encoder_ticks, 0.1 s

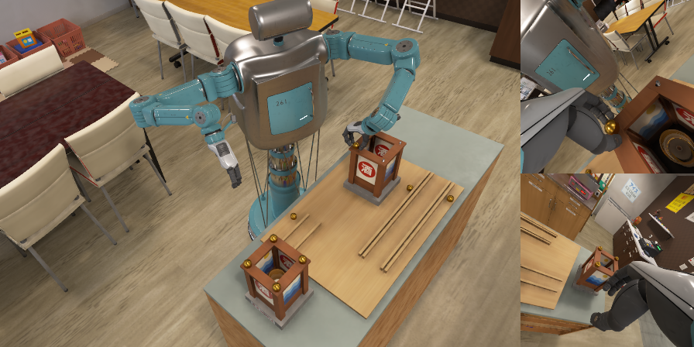R joints 109 89 -88 131 75 -74 44, 400 -361 1156, 0 0 -100, 100 0 0, 46, tips 15 16 124, 21 77 125, 5 77 125. L joints 106 29 -113 90 136 -86 -112, 385 140 1053, 0 1 -100, 95 30 0, 30, tips 16 -24 124, 24 -70 125, 6 -70 125. Torso joints 381. Base. Camera 1279 -565 2101, -65 22 -73, 42 90 -10
3283,3065,1041,3543,2907,1204,2549,46,15,16,124,21,77,125,5,77,125,3253,2380,762,3071,3594,1074,773,30,16,-24,124,24,-70,125,6,-70,125,381,0,0,2048

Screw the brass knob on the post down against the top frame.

3276,3065,1034,3544,2897,1213,2552,46,15,16,124,21,77,125,5,77,125,3260,2485,750,3153,3607,1250,996,32,15,-23,124,24,-70,125,6,-70,125,386,0,0,2048
